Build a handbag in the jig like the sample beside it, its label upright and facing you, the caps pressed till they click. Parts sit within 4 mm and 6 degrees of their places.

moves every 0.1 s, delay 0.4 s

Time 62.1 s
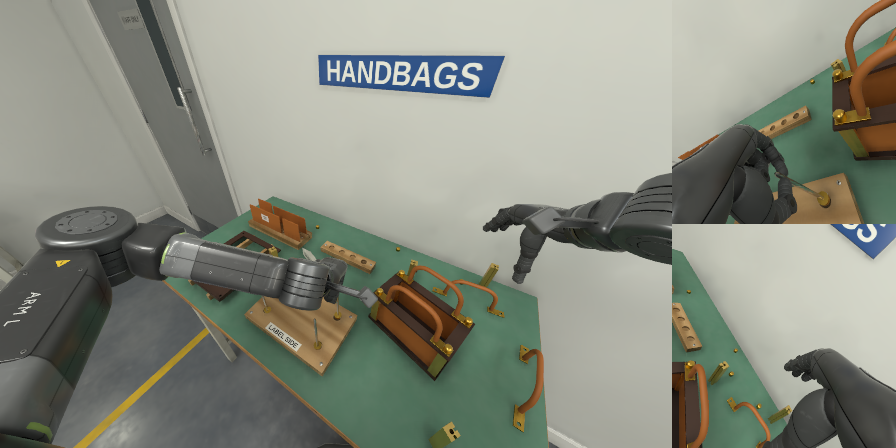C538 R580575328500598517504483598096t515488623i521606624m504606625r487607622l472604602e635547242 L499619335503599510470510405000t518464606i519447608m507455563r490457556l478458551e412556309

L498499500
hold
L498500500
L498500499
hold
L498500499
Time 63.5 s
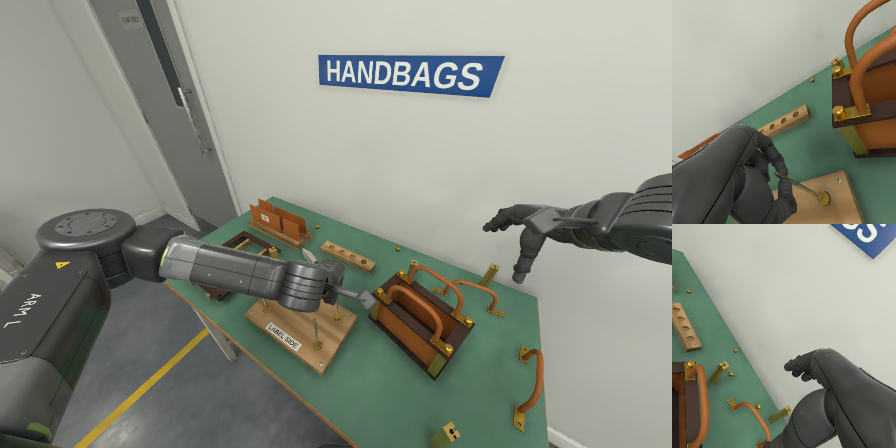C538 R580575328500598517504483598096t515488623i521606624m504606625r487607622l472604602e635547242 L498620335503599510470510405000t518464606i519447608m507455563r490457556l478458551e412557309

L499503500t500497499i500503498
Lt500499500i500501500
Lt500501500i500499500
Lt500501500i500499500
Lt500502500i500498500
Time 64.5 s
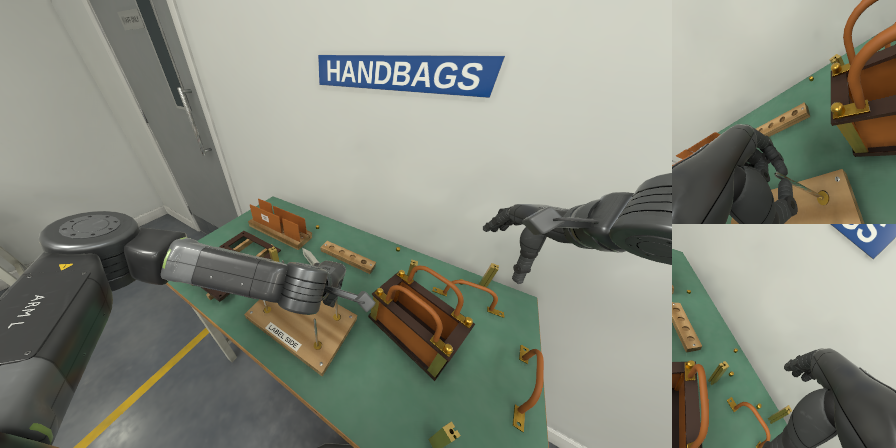C538 R580575328500598517504483598096t515488623i521606624m504606625r487607622l472604602e635547242 L498621335503600510470510405000t517465606i519445608m507455563r490457556l478458551e412558309

Lm500500505r500501505
Lm500499504r500501505l500500502
Lr500500502
Lr500500502l500500502
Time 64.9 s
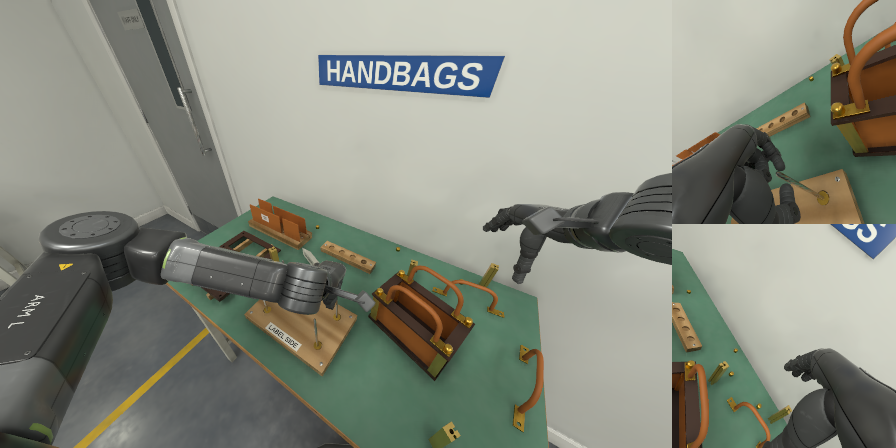C538 R580575328500598517504483598096t515488623i521606624m504606625r487607622l472604602e635547242 L498621335503600510470510405008t517470606i518437608m507457568r490459559l478460553e412558309

hold
Ll500500502
hold
Ll501500501
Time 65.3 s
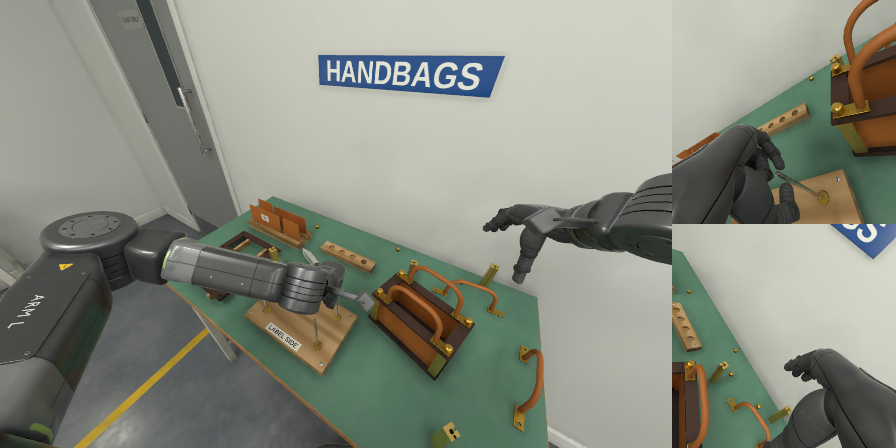C538 R580575328500598517504483598096t515488623i521606624m504606625r487607622l472604602e635547242 L498621335503600510470510405008t517469606i518437608m507456574r490460566l478460558e412557309

L499493499
L499481499
L499472499
L499470499
L499477499e500484499
L499487500
hold
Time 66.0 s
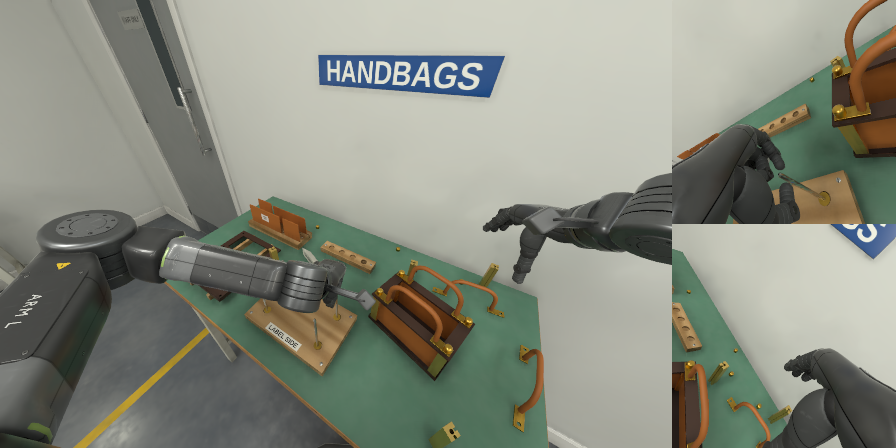C538 R580575328500599517504483598096t515488623i521606624m504606625r487607622l472604602e635547242 L498619335503599510470510405008t517469606i518437608m507456574r490460566l479460559e411556309

hold
hold
hold
Lt500505506i499492504m499499505r500500501
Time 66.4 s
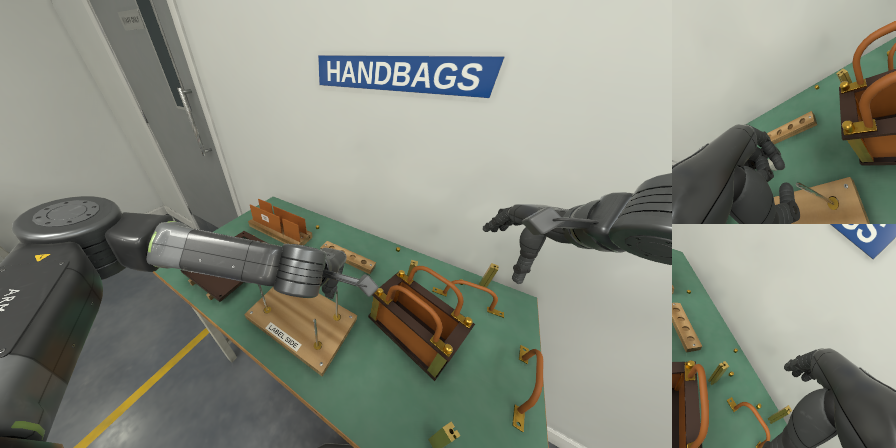C537 R580576328500598517504483598096t515488623i521606624m504606625r487607622l472604602e635547242 L498610335503599510470510405008t517469606i518437608m507456574r490460566l479460559e411551308

Lt500524515i498471508m498488524r499499514l500501507
Lt499549511i501453505m497454540r496476541l499495528
Lt495556495i504449495m498424528r494436544l494461544
Lt497540486i505467491m500429506r497420522l491421521
Lt497519487i503482492m501459492r500437496l491427496
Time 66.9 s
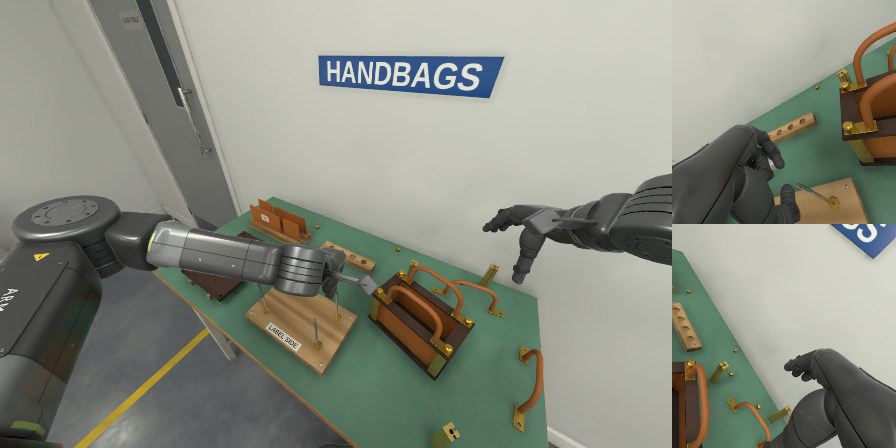C537 R580576328500598517504483598096t515488623i521606624m504606625r487607622l472604602e635547242 L498610335503600510470510405023t518478614i517425614m506454584r490460571l479461561e411551308

Lt501506494r503470490l496459481
Lm500496498r502488493l500488489
L498498499t501497503i500503502m500502502r501502502l503503503
L493491502t500490508i500509507m500509507r500510508l502503503
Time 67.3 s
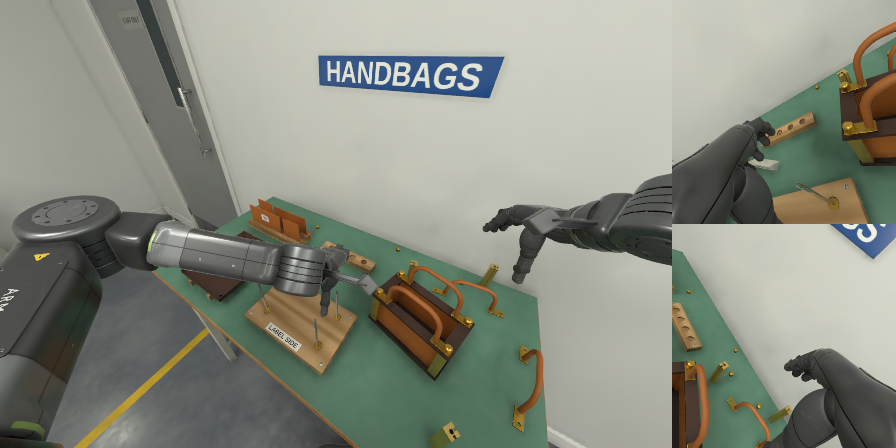C537 R580576328500598517504483598096t515488623i521606624m504606625r487607622l472604602e635547242 L498610335503600510470510405096t514534609i521373608m504373610r486381611l470390597e411551308

L484484505500501500500t500488509i500512510m500512510r500512509l501503503
L467486512499502500500t500492506i500504503m500503502r500503502
L453494516499504500500t500499501r500501501l500501501
L443501520498504501500t500506496i500503502m500503502r500501501l500502502e451499468
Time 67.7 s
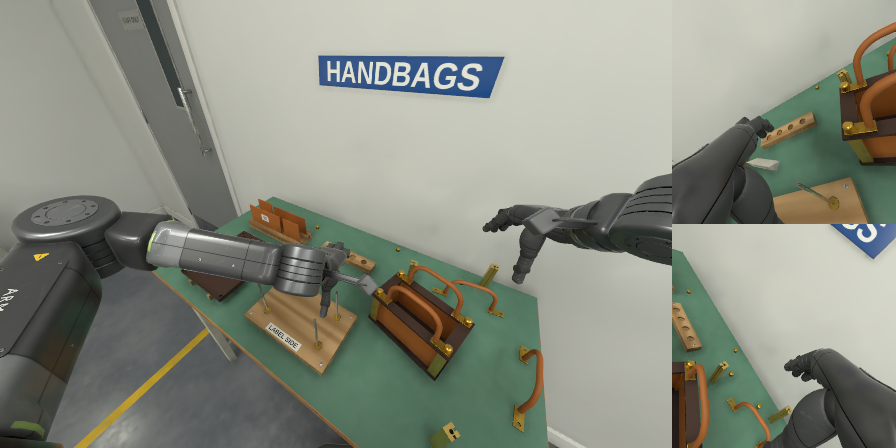C537 R580576328500598517504483598096t515488623i521606624m504606625r487607622l472604602e635547242 L498610335503600509470510405096t515534609i521372609m504372610r488373608l471381590e411551308

L441503521499505501500t500501499i500503503m500504504r500503502e456499466
L442503521499504501500t500498501i500504503m500504504e459500465
L443503521499504500500m500502502r500501501e465502466
L443502521498504500500t500497502
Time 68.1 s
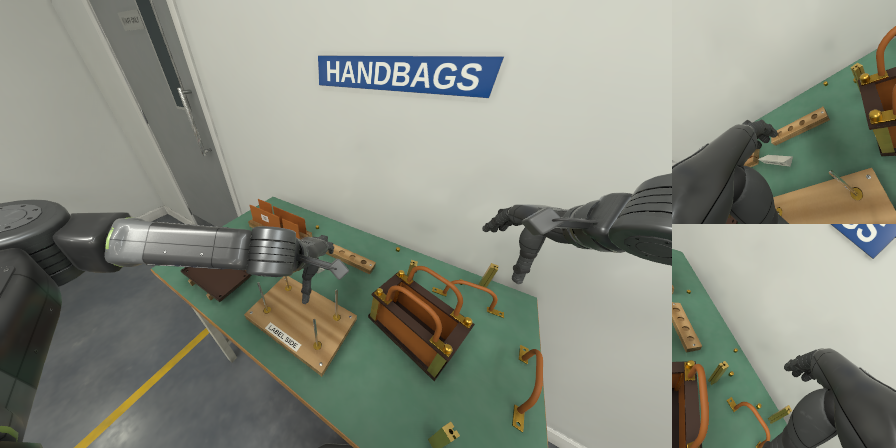C537 R580576328500598517504483598096t515488623i521606624m504606625r487607622l472604602e635547242 L483607341503600508466508406096t515527615i521380614m504378615r488381614l472385594e395549299

L443503521498504501500t500499500i500502501m500502500
L442504521498504501500i500500501m500501500
L443504521499504501500t501499501
L442503521499504501500m500499500e487501481
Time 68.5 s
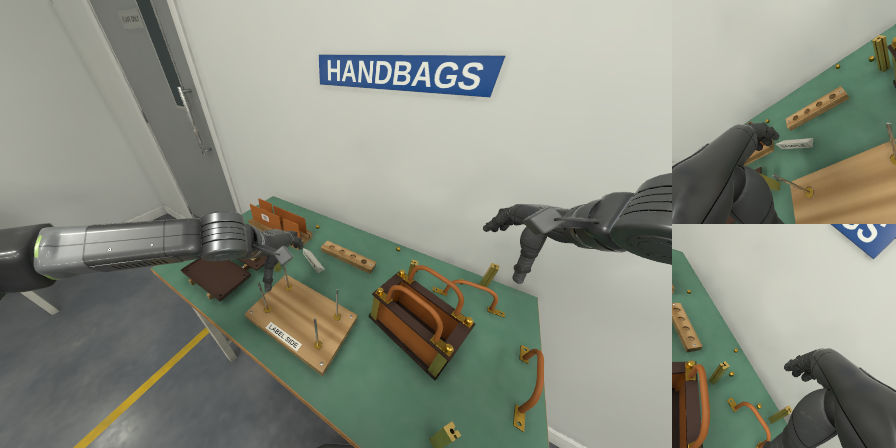C538 R580575328500598517504483598096t515488623i521606624m504606625r487607622l472604602e636547242 L461607349503600506461506408096t515524616i521383617m504383619r488383615l472386595e381548286

L443503521499505501500
L443503522499505501500t499500500
L443503522499505501500
L443503521499504501500
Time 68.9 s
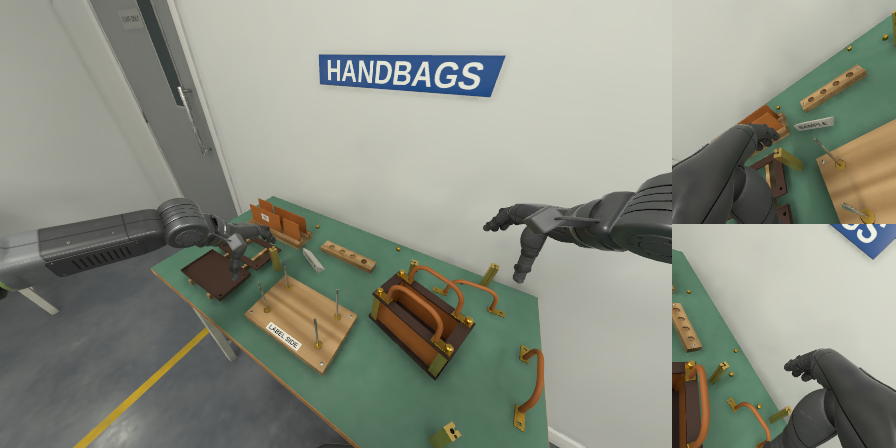C538 R580575328500598517504483598096t515488623i521606624m504606625r487607622l472604602e636547242 L442609356502600504456504410096t515523617i521383618m504384619r488383615l472386595e376550278

L443506520499504501500
L448515519499504501500
L455525517499504501500e507511512
L470539511e508513513
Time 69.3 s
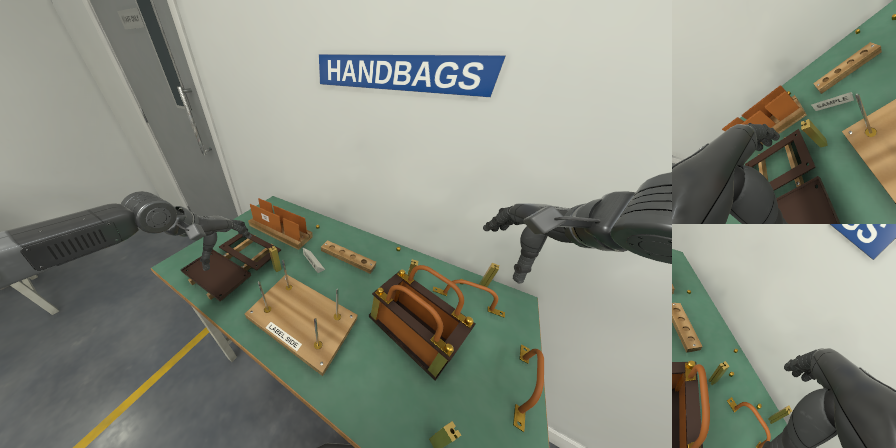C538 R580575328501598517504483598096t515488623i521606624m504606625r487607622l472604602e636547242 L418610365501600502451502413096t515523617i521383618m504383619r488383615l472386595e373552273

L485547506
L496544501
L500532500
L500516499
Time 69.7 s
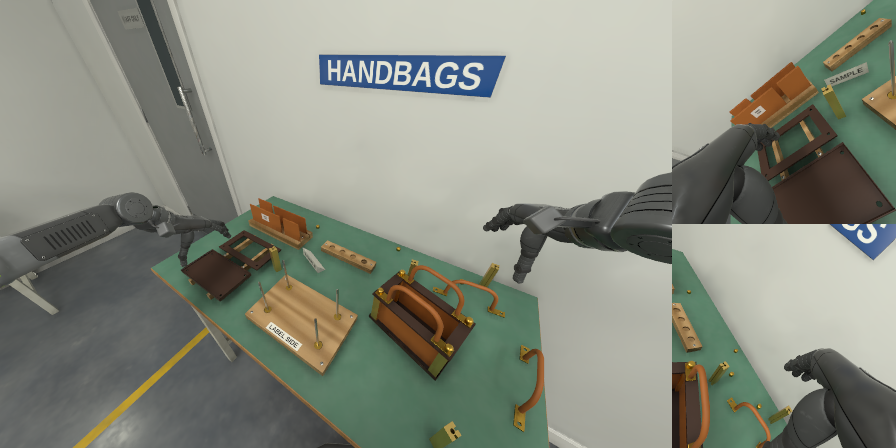C537 R580575328501598517504483598096t515488623i521606624m504606625r487607622l472604602e636547242 L400620371501600500447500415096t515523617i521383618m504383619r488383615l472386595e375557277

hold
L501499500
hold
hold
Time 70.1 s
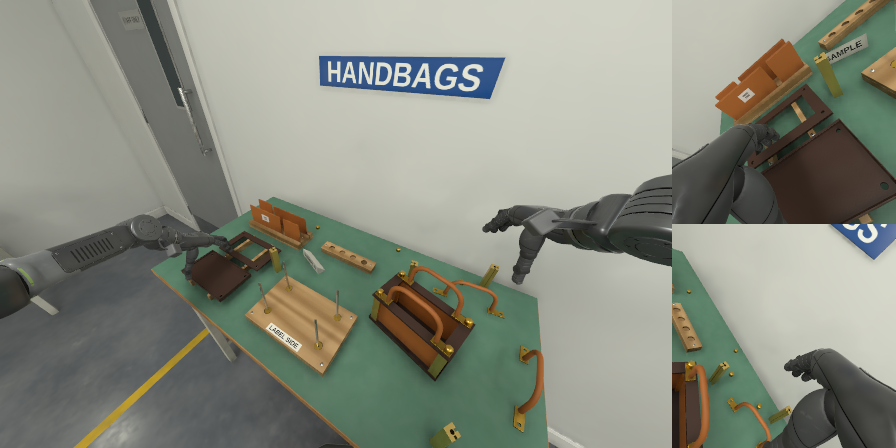C537 R580576328501599517504483598096t515488623i521606624m504606625r487607622l472604602e636547242 L399633372500600500447500415096t515523617i521383618m504383619r488383615l472386595e376562279

L500499499
hold
L501499499
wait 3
L500509500
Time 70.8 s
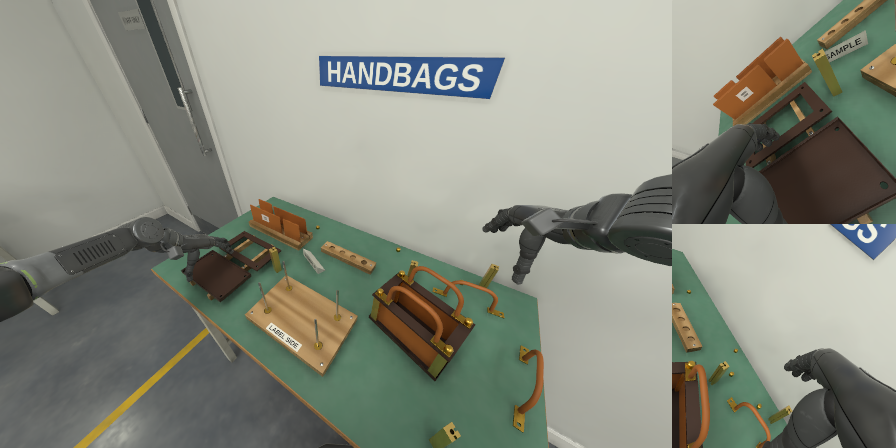C537 R580576328501598517504483598096t515488623i521606624m504606625r487607622l472604602e636547242 L399634372500600500447500415096t515523617i521383618m504383619r488383615l472386595e377563279

L500519500500501500500
L500526499
L500523500
L500514499
L500505500
